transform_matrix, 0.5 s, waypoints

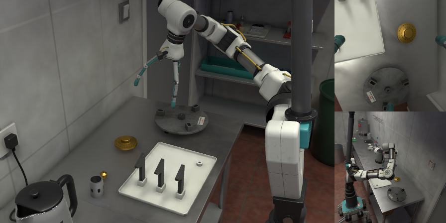R 530 -124 295, 24 -2 -97, 75 -63 20, 175, tips 0 -96 200, 83 48 200, -83 48 200. Base. Camera 37 989 897, 34 -80 -50, -92 -40 2
matrix: 0.617 0.749 0.242 0.530 0.775 -0.632 -0.019 -0.124 0.138 0.199 -0.970 0.295; gripper: 0.175; thumb: 0.000 -0.096 0.200; index: 0.083 0.048 0.200; middle: -0.083 0.048 0.200
base: 0.000 0.000 0.000

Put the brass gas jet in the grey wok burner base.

matrix: 0.492 0.844 0.214 0.529 0.871 -0.479 -0.113 -0.109 0.007 0.242 -0.970 0.282
